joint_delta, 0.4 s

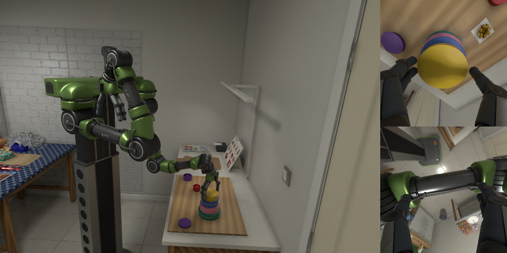R joints -3 77 129 -2 114 2, 272 -206 1519, 0 0 -100, 100 0 0, 126, tips 0 -75 146, 12 74 147, -12 74 147. L joints 6 7 104 -35 -91 -123, 522 330 968, 0 0 -100, 34 94 0, 102, tips 0 60 146, 12 -59 147, -12 -59 147. Torso joints 727. Base. Camera 1042 -834 1742, -49 83 -27, 85 52 4

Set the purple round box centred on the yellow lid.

R500500500500499500500 L533484568498456470501t500500500i500500500m500500500 B500500500
